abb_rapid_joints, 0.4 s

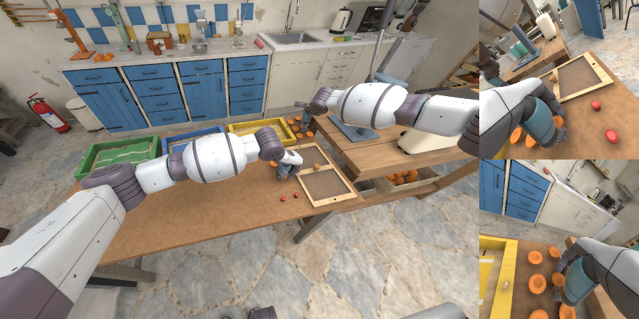R joints 106 59 -100 81 50 -53 73, 847 -527 26, 1 0 -100, 84 -54 0, 31, tips 21 32 153, 30 84 154, 6 83 154. L joints 87 10 -84 100 54 -59 14, 549 -293 23, 0 0 -100, -25 97 1, 28, tips 22 -30 153, 30 -74 155, 5 -81 154. Torso joints 449. Base. Head -12 50. Camera 207 -16 601, 63 -13 -77, -21 -98 0
T_ROB_R: MoveAbsJ [106.1,59.4,-100.2,80.5,50.1,-53.2,73.2], vmax, fine, tool0;
T_ROB_R: g_MoveTo 31.1;
T_ROB_R: Set_thumb [21.2,31.9,152.9];
T_ROB_R: Set_index [30.2,84.3,154.3];
T_ROB_R: Set_middle [5.8,82.6,154.5];
T_ROB_L: MoveAbsJ [87.0,10.3,-83.9,100.3,53.8,-59.4,13.5], vmax, fine, tool0;
T_ROB_L: g_MoveTo 27.7;
T_ROB_L: Set_thumb [21.6,-29.9,152.9];
T_ROB_L: Set_index [29.8,-74.5,154.6];
T_ROB_L: Set_middle [5.4,-81.5,154.2];
Set_torso [449.2];
Set_base [0.0,0.0,0.0];
Set_head [-12.0,50.0];

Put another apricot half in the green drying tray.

T_ROB_R: MoveAbsJ [107.5,60.2,-99.3,81.8,51.1,-55.1,71.8], vmax, fine, tool0;
T_ROB_R: g_MoveTo 16.6;
T_ROB_R: Set_thumb [21.4,35.0,152.2];
T_ROB_R: Set_index [30.1,81.9,153.8];
T_ROB_R: Set_middle [5.8,81.5,154.2];
T_ROB_L: MoveAbsJ [89.0,10.3,-83.3,101.7,55.3,-60.7,14.6], vmax, fine, tool0;
T_ROB_L: g_MoveTo 12.7;
T_ROB_L: Set_thumb [21.5,-33.2,152.4];
T_ROB_L: Set_index [29.7,-72.7,153.5];
T_ROB_L: Set_middle [5.5,-80.3,153.9];
Set_base [0.0,0.2,0.0];
